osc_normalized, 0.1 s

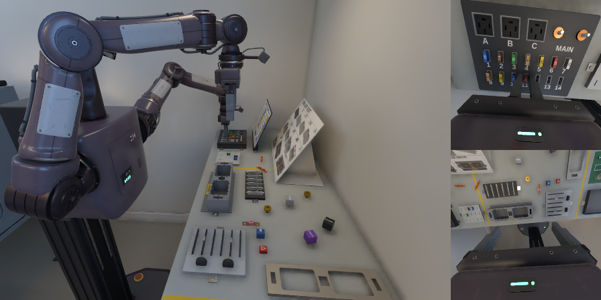R 437 80 355, 0 0 -100, 0 -100 0, 110. L 364 675 46, 0 1 -100, 1 -100 -1, 14. Base. Camera 481 -571 536, -9 90 -43, 100 9 -2

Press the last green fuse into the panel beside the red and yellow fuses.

[0.000, 0.000, 0.000, 0.000, 0.000, 0.000, -1.00, 0.000, 0.000, 0.000, 0.000, 0.000, 0.000, 0.74, 0.000, 0.000, 0.000]
